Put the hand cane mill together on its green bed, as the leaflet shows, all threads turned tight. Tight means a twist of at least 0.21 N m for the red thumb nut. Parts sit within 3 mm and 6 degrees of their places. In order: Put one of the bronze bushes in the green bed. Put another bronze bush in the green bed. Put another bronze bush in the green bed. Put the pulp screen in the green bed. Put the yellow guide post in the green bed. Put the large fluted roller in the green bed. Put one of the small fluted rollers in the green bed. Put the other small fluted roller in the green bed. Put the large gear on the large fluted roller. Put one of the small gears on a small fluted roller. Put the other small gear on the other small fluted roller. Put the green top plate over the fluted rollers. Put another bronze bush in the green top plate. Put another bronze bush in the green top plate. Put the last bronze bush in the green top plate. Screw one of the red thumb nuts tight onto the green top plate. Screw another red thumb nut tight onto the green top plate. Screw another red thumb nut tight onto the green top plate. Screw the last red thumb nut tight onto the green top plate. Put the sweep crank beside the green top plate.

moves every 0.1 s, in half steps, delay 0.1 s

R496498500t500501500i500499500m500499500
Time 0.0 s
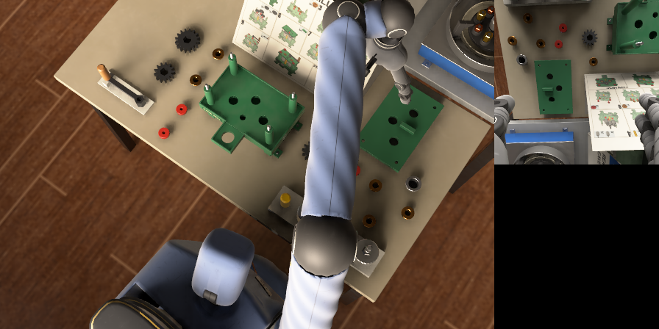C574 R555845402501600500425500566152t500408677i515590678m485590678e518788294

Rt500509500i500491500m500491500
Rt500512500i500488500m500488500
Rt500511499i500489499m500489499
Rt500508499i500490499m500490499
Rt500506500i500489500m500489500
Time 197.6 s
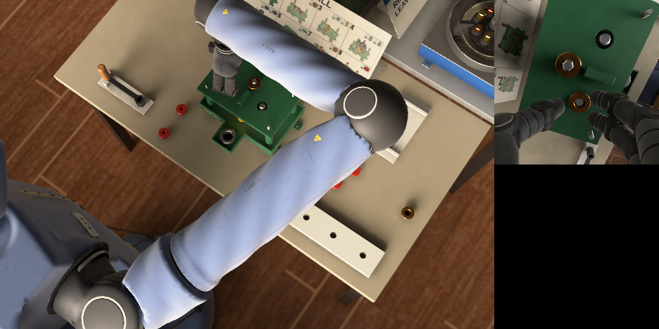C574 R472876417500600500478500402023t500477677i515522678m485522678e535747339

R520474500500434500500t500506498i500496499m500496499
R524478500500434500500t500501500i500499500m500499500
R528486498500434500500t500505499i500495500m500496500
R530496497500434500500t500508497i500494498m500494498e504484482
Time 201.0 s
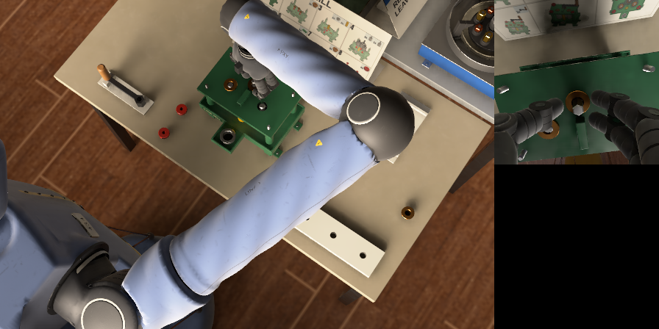C574 R484880416500600500567500426043t500468676i515534679m485532677e536743334

R496480500i500497499m500499501
hold
Ri500498500
R498498500
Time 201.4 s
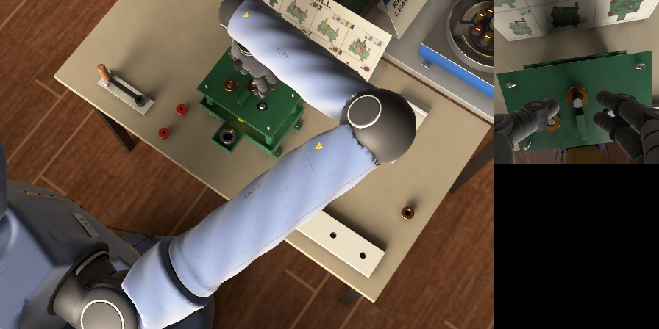C574 R484877416500600500567500426045t500466677i515533678m485533678e536742333

R500496498
R512486488e506490482
R530474475
R551464459
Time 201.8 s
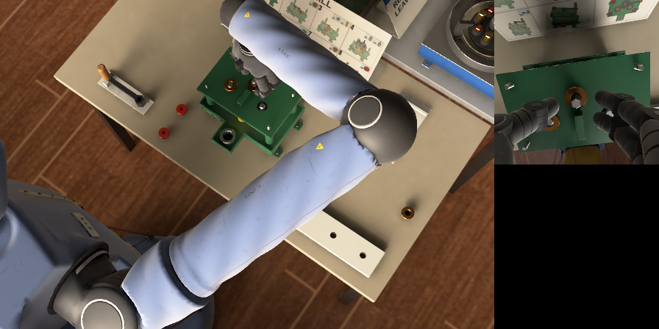C574 R485876415500600500567500426044t500466677i515532678m485533678e537741332

R567462449500504500500
R575470443500512500500e535490417
R579480441498518498500
R579498439498522498500
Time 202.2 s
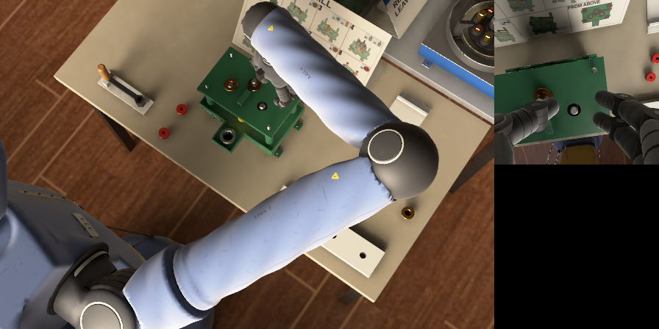C574 R499870404499600501564501423044t500466677i515532678m485533678e543737315

R577514439498524500500
R577528439498524500500e547560423
R575536441498524498500e545566427
R575542441500526498500e535554431
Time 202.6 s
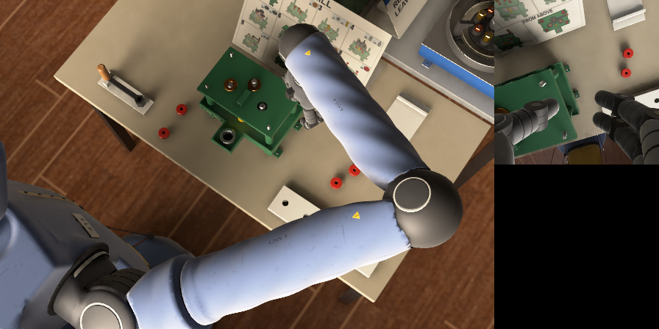C574 R519873390499600500548500412044t500466677i515532678m485533678e555747293

R573542443500526498500
R571542443500526498500
R571542443498524498500
R573542443500524498500
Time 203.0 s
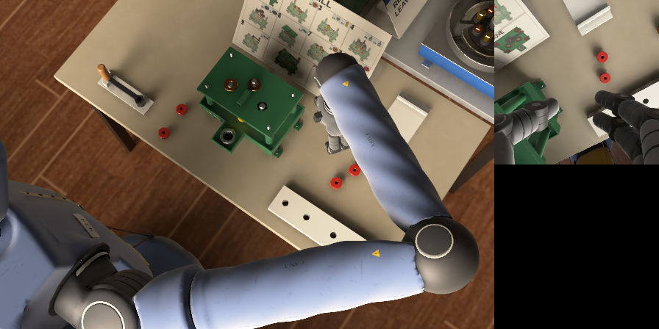C574 R536883377500600500530500405044t500466677i515532678m485533678e560756279

R573542443500524498500e521562426
R573542441500522498500
R573542441500518498500
R573542443500510498500
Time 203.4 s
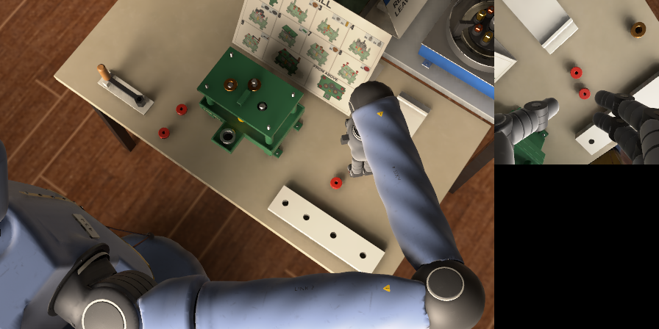C574 R550892366500600500515500401044t500466677i515532678m485533678e563765267

R571542443
R571544443e505552446
R573544443e503550448
R573546445
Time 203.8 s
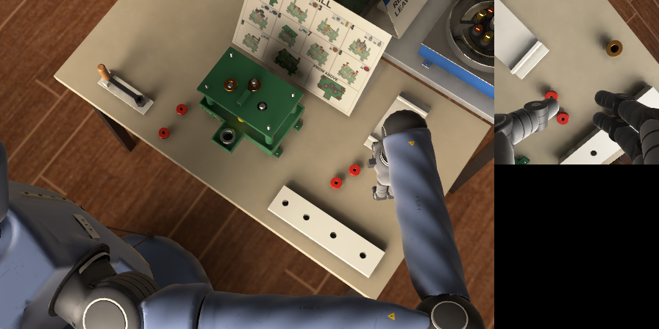C574 R568903353500600500511500401044t500466677i515532678m485533678e564776251

R571546449e501542464
R565550453500502498500e501552468
R559552459
R540548473500500498500
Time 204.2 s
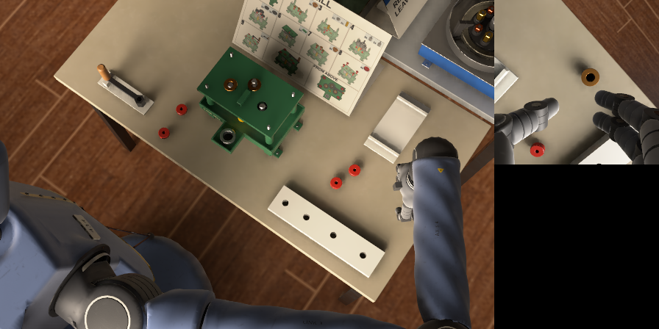C574 R582913343499600500511500401044t500466677i515532678m485533678e564783246

R518538486
R504522496
hold
hold
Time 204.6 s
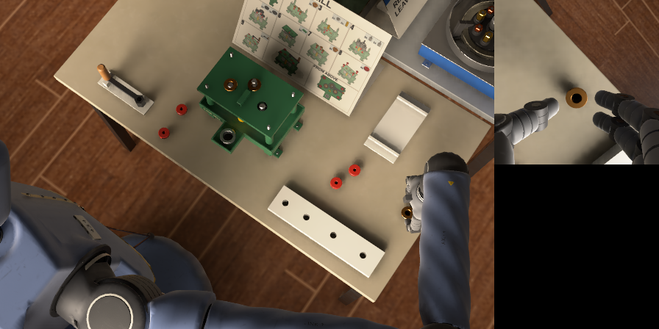C574 R589922339500600500511500401044t500466677i515532678m485533678e564787245

R496496500
R496498500
R494514500
R492532500
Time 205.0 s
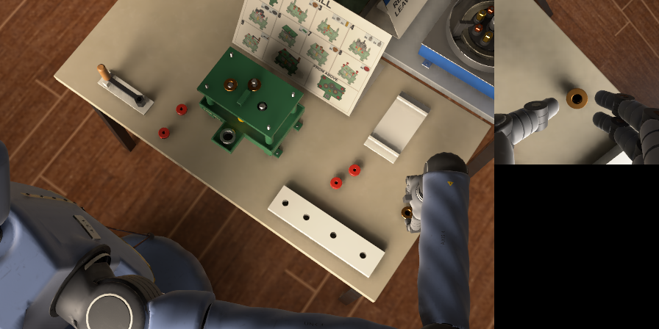C574 R588922339500600500511500401044t500466677i515532678m485533678e564787245

R492540498e502532512
R494538498e502538504
R496530498e504532500
R498518498
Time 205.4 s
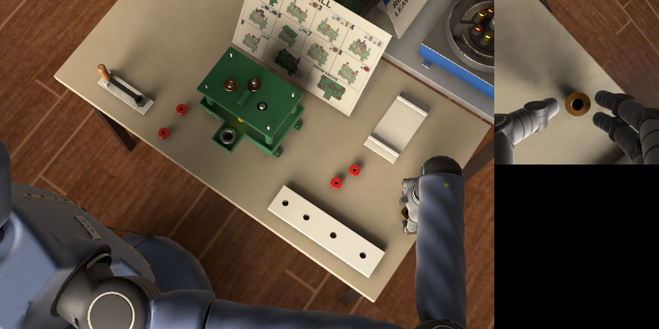C574 R587931339500600500511500401044t500466677i515532678m485533678e565793246

R496510500
hold
hold
hold
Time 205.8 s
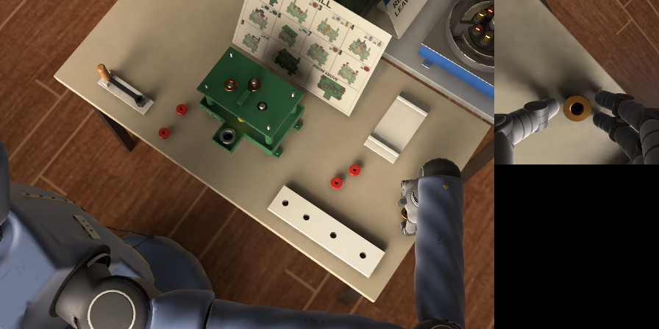C574 R588933339500600500511499401044t500466676i515532678m485533678e565794247

R498496500
R498492500
hold
R496492500
hold
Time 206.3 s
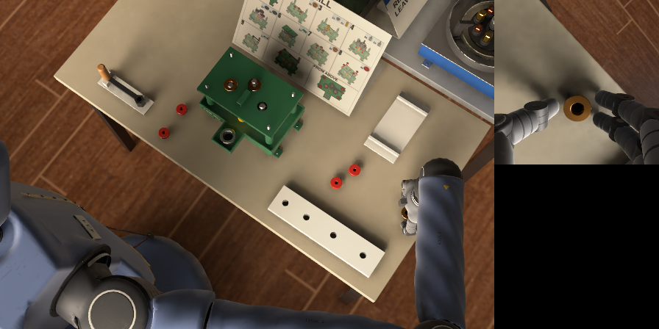C574 R588933339500600500511500401044t500466676i515532678m485533678e565794246

hold
Rt500504500i500496500m500495500
Rt500512500i500488500m500488500
Rt500508500i500493500m500493500
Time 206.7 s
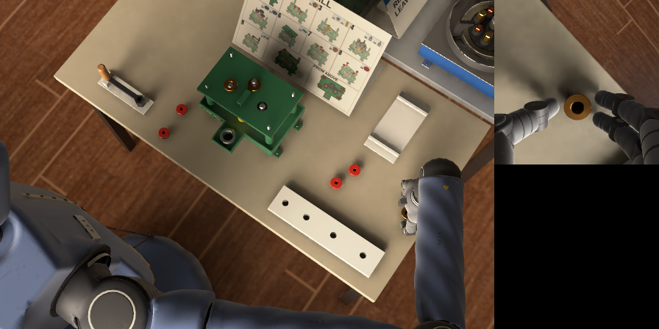C574 R587932339500600500511500401042t500467676i515532678m485532678e565794246

Rt500503499i500497499m500496499
Rt500505498i500495498m500495498
Rt500510496i500492497m500492497
hold
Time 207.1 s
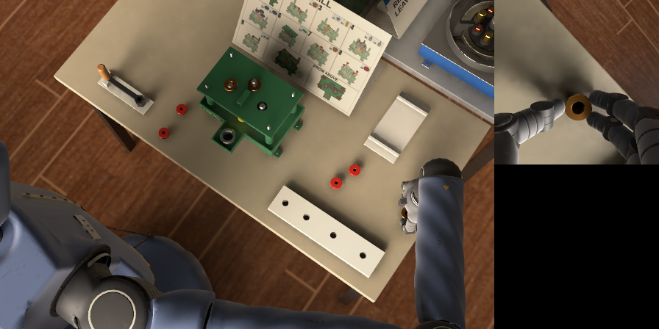C574 R587933339500600500511500401028t500474676i515525678m485524678e565794246

Rt500508498
Rt500506499i500495499m500495499
hold
hold
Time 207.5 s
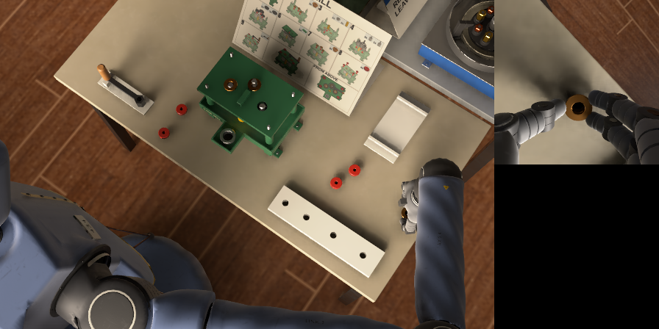C574 R587933339500600500511500401026t500475676i515524677m485523678e565794246

hold
R498494500
R498484500
R496470500
R492448504
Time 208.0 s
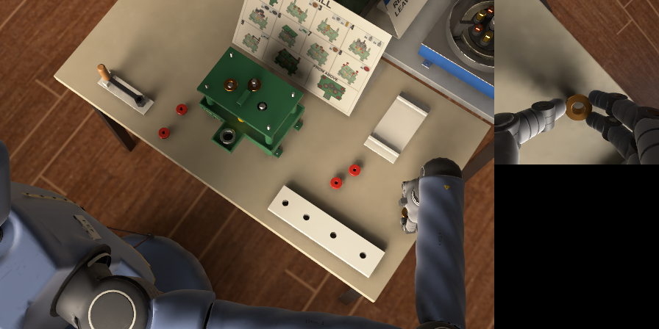C574 R588931339500600500511500401026t500475676i515524678m485523678e565794246

R488428508t500507498i500494499
R476412520t500508497i500493498m500494498
R463408529t500509497i500492498m500493498e500466510
R449412541t500510497
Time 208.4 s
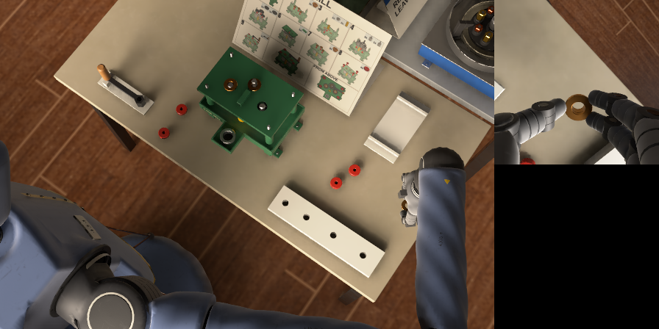C574 R584915342500600501511501401026t500475676i515524678m485523678e564789243

R437422547t500510497i500491498m500492498
R427432551498504502500
R423436553498510502500
R423438553498514500500e501460548
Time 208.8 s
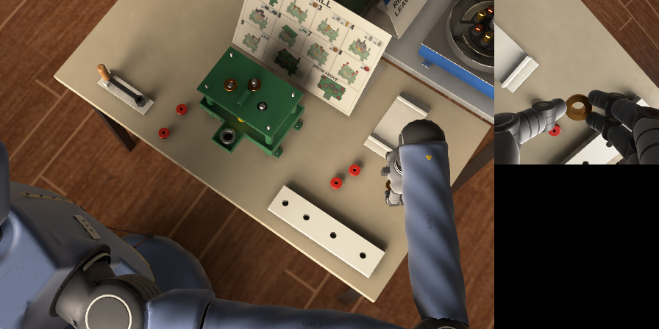C574 R569898353500600500507500400025t500476676i515524678m485523678e565782250

R423438553500518500500e497444556
R421440555500520502500e497454554
R419442555500518502500e493450562
R419446553500518502500e489442566
